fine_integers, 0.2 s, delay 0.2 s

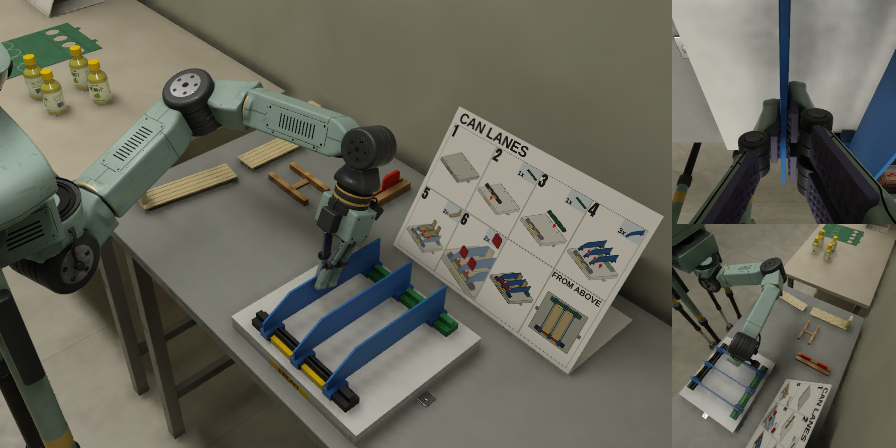R 570 -278 91, -39 0 -92, 0 -100 0, 3. Base. Camera -15 -959 966, 51 57 -64, 75 -66 1
57017,-27844,9098,-30781,28,6194,299,0,0,0

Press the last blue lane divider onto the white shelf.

57082,-27912,9114,-30778,21,6178,1500,3,1,1
